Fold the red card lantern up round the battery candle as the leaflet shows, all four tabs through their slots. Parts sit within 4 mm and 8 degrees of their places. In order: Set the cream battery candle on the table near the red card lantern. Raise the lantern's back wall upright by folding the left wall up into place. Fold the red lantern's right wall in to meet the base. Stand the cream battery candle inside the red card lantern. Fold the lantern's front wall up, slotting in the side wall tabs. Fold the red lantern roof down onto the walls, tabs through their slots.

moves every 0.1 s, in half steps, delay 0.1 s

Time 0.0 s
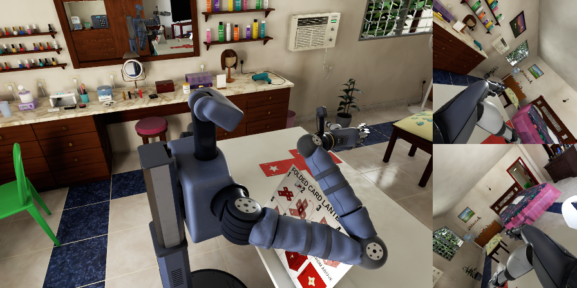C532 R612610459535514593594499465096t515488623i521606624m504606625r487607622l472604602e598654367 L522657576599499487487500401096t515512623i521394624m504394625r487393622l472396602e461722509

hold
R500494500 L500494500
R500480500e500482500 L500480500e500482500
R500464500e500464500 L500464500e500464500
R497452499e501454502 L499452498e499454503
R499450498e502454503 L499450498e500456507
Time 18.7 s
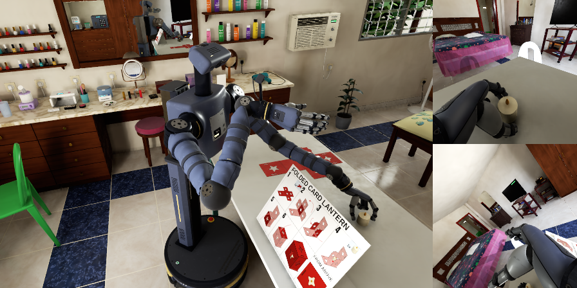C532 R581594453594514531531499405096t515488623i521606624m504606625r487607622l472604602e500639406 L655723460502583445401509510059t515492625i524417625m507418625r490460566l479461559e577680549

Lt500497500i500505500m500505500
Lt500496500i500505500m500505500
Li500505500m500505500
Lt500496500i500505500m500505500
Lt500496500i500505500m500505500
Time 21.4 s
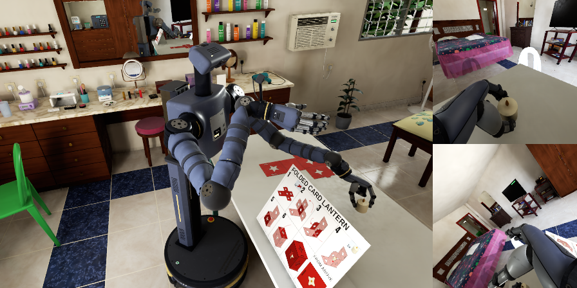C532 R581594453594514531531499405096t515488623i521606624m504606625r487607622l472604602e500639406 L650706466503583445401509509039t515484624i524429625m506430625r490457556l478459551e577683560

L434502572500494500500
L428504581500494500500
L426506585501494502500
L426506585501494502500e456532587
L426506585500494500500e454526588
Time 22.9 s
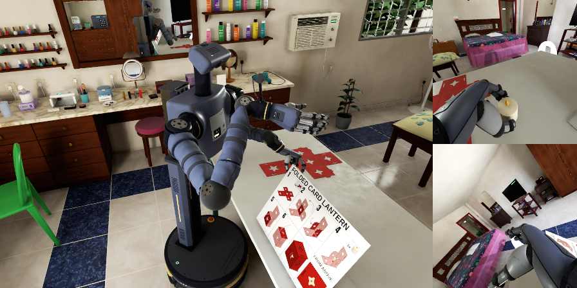C532 R580594453594514531531498405096t515488623i521606624m504606625r487607622l472604602e500639406 L596711525512584446401509492039t515484624i524429625m506430625r490457556l478459551e535695621

L490544511500498500500
L498542504
L498534501
L500524500e497498502
L500518500
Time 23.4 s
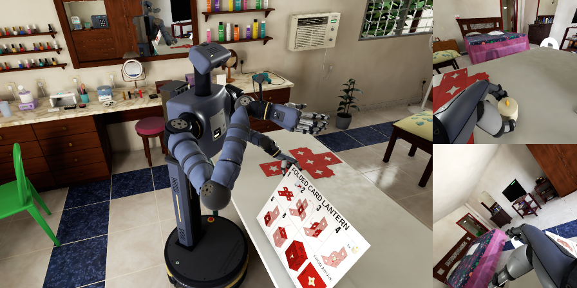C532 R581594453594514531531499405096t515488623i521606624m504606625r487607622l472604602e500639406 L595720527512583446401509492039t515484624i524429625m506430625r490457556l478459551e529695623

L500514500
L500514500
L500508500
hold
hold
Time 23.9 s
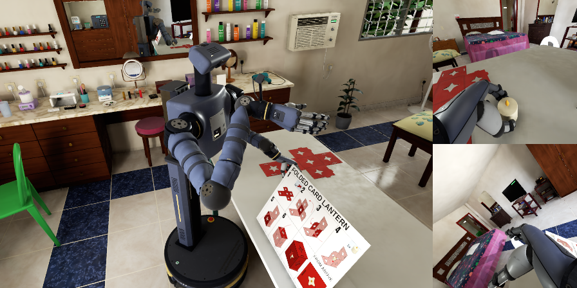C532 R581594453594514531531499405096t515488623i521606624m504606625r487607622l472604602e500639406 L595723527512583446401509491039t515484624i524429625m506430625r490457556l478459551e528695623

L500500500t501486498i499507499m500507498
Lt500495500i500502500m500502500
Lt500501500i500499500m500499500
Lt500502500i500498500m500498500
Lt500503500i500497500m500497500
Lt500504500i500496500m500496500
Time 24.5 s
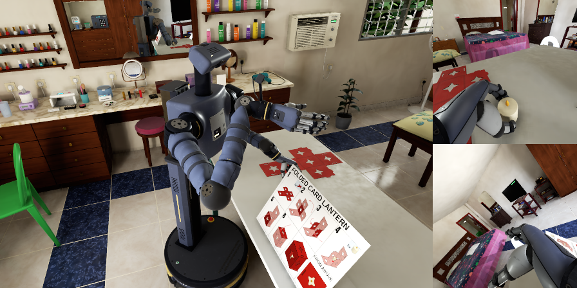C532 R581594453594514531531499405096t515488623i521606624m504606625r487607622l472604602e500639406 L595723527512584446401509491044t515487624i524427626m506428626r490457556l478459551e528695623

Lt500510500i500487500m500486500r500501502l500500503
Lt500511500i500484500m500483500r500502506l500501503
Lt500507500r500501504l501502506
Lt500502500
Lr500500502l500500503
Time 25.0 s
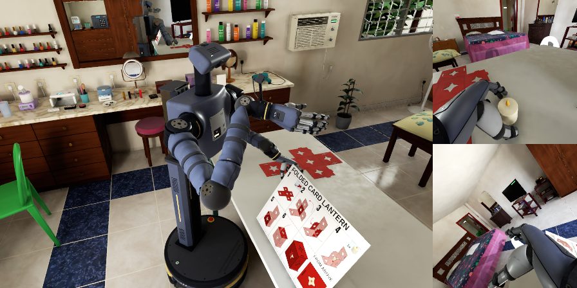C532 R581594453594514531531499405096t515488623i521606624m504606625r487607622l472604602e500639406 L595723527512583446401509491073t515498624i524410626m506410626r490459561l479461557e528695623

Ll500500502
Lr500500502
Lr500500502
L500498500r500500502l501500501
L500484500r500500502
L500468500
L500450500r500501501
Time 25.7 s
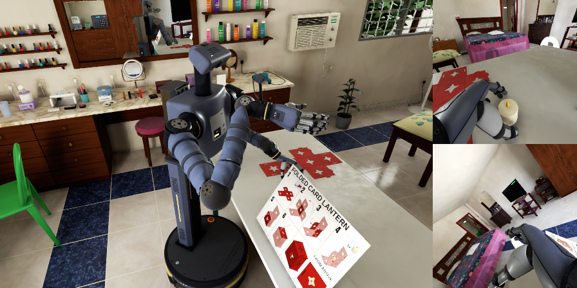C532 R581594453594514531531498405096t515488623i521606624m504606625r487607622l472604602e500639406 L595720527512583446401509491073t515497624i524410626m506409626r490459565l479461559e529695623

L500438500r500501501
L500432500e536496496
L500430500e539496494
L500430500e540496489
L499434498
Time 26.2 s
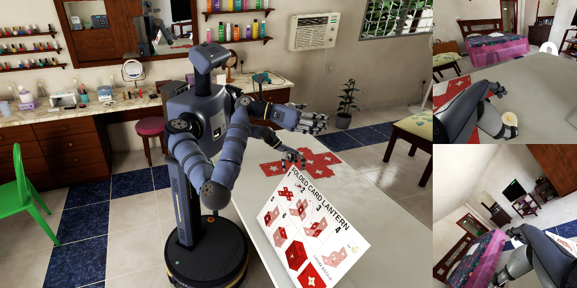C532 R581594453594514531531498405096t515488623i521606624m504606625r487607622l472604602e500639406 L595702527512584446401509491073t515497625i524410626m506409626r490460566l479461559e538694621

L501454497
L502480499
hold
hold
L500500500 B498500504
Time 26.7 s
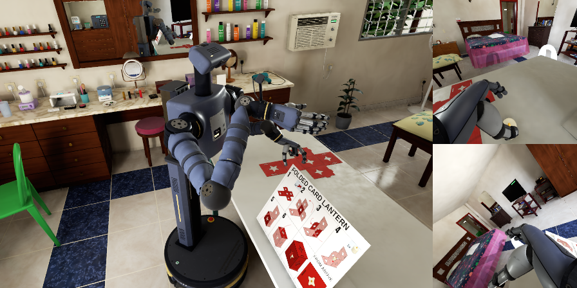C532 R581594453594514531531498405096t515488623i521606624m504606625r487607622l472604602e500639406 L595696527512584446401509491073t515497625i524410626m506409626r490460566l479461559e541695620

B494500515
B487500531
R499498506 L499500503 B480499547
L499500506 B474499560
B471498567
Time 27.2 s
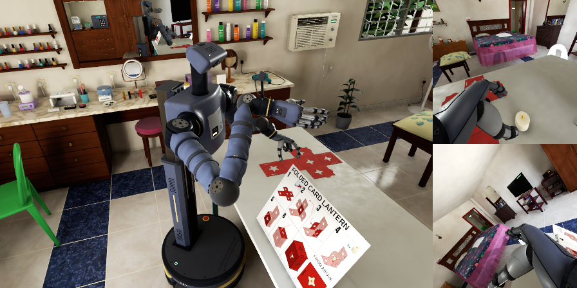C532 R584595471589514543543499410096t515488623i521606624m504606625r487607622l472604602e509639414 L589696546519584449403509479073t515497625i524410626m506409626r490460566l479461559e523694631

R498498504 B470498570
L500498500 B471498568
R501500497 B473498562
B477499554
L499500498 B482499541
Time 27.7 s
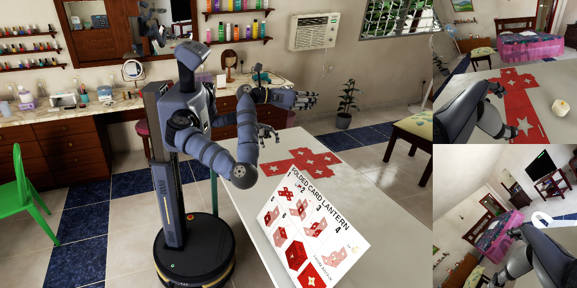C532 R583594505576514563564498423096t515488623i521606624m504606625r487607622l472604602e525639432 L569696579531583454411509456073t515497625i524410626m506409626r490460566l479461559e485694646

B489499526
R503502493 L502500496
R503502493 L504500495
hold
hold
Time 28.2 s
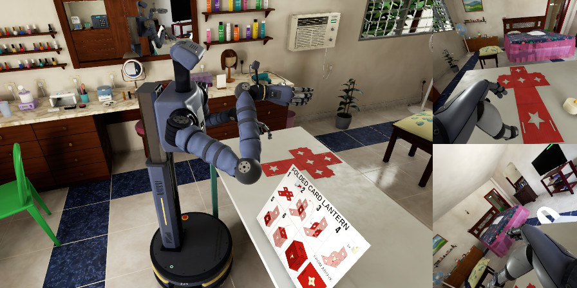C532 R582595510574514566567499426096t515488623i521606624m504606625r487607622l472604602e527639435 L565696584533584456413509452073t515497625i524410626m506409626r490460566l479461559e478695647

hold
hold
hold
hold
hold
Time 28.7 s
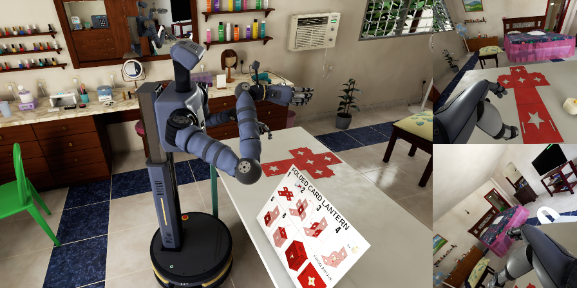C532 R582594511574514566567499426096t515488623i521606624m504606625r487607622l472604602e527639435 L565696584533584456413509452073t515497625i524410626m506409626r490460566l479461559e478695647

hold
hold
Lt500502500i498497500m499507498
Lt500507500i495492500m499527488
Lt500511499i493488499m499539471
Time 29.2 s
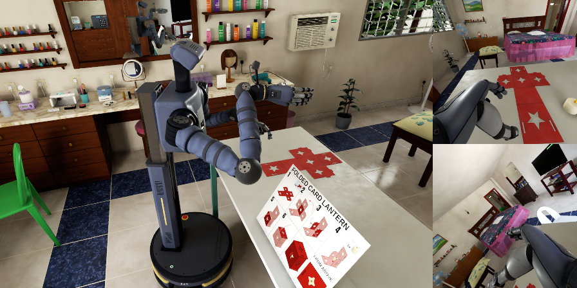C532 R582594511574514566567499426096t515488623i521606624m504606625r487607622l472604602e527639435 L565696584533584456413509452072t515500625i522405626m506421622r490460566l479461559e478695647

Lt500512498i493489498m500535460
Lm501518464
hold
Lm501501492
hold
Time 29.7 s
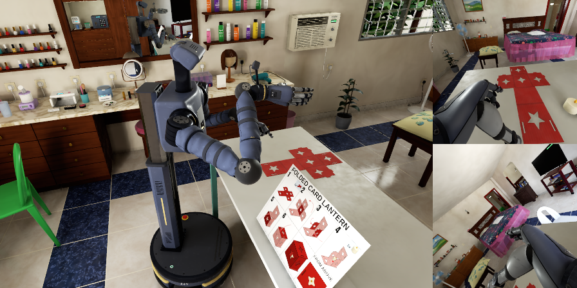C532 R582594511574514566567499426096t515488623i521606624m504606625r487607622l472604602e527639435 L565696584533584456413509452072t515512623i515394624m506456575r490460566l479461559e478695647

Lm500500499
Rt505503501i500503499
Rt534524502i501513494m500508499r500503499
Rt556554489i503522488m500522495r499512496l498504497
Rt551579468i505531477m500535486r497524488l494507495
Rt513586454i504524480m500531484r496527484l491513489
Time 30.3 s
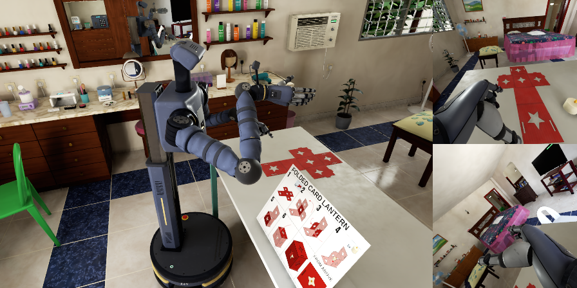C532 R582594511574514566567499426074t574540612i524628612m504630620r486620617l470606601e527639435 L565696584533584456413509452072t515512623i515394624m506456575r490460566l479461559e478695647

Rt484563463m501518487r497518487l491515486
Ri501506494m501510491r498510492l494511489
Rt488509497i499500500m500504496r499504496l497505494
Rt496494505i494479516m499480513r500493505l499502498
Rt494480511i491445527m499431518r502457518l501481511
